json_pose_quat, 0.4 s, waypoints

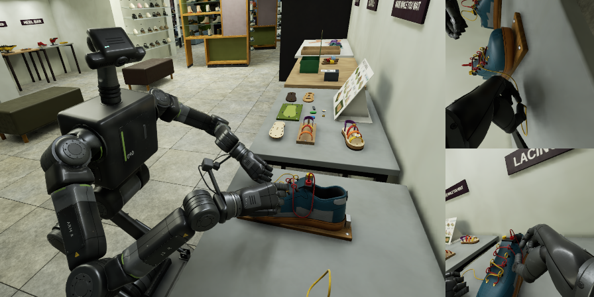R 588 -88 164, 24 82 -52, 91 -1 40, 5, tips 18 33 106, 18 62 108, 6 44 74, -10 40 66, -21 39 60. L 534 153 16, 61 38 -70, -53 85 0, 0, tips 17 -37 106, 19 -54 108, 7 -44 65, -10 -42 58, -22 -41 53. Base. Camera 668 -660 607, -31 82 -47, 94 32 -6
{"right": {"position": [0.588, -0.088, 0.164], "rotation": [0.192, -0.546, -0.678, -0.453], "gripper": 0.005, "thumb": [0.018, 0.033, 0.106], "index": [0.018, 0.062, 0.108], "middle": [0.006, 0.044, 0.074], "ring": [-0.010, 0.040, 0.066], "little": [-0.021, 0.039, 0.060]}, "left": {"position": [0.534, 0.153, 0.016], "rotation": [0.375, -0.256, 0.884, 0.108], "gripper": 0.000, "thumb": [0.017, -0.037, 0.106], "index": [0.019, -0.054, 0.108], "middle": [0.007, -0.044, 0.065], "ring": [-0.010, -0.042, 0.058], "little": [-0.022, -0.041, 0.053]}, "base": [0.000, 0.000, 0.000]}

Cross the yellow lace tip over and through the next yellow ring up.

{"right": {"rotation": [0.191, -0.546, -0.679, -0.453], "gripper": 0.006, "index": [0.018, 0.062, 0.107]}, "left": {"position": [0.538, 0.156, 0.008], "rotation": [0.160, -0.275, 0.947, 0.044], "gripper": 0.005, "thumb": [0.017, -0.031, 0.106], "index": [0.018, -0.062, 0.107], "middle": [0.007, -0.044, 0.066], "ring": [-0.011, -0.042, 0.058], "little": [-0.021, -0.041, 0.054]}}
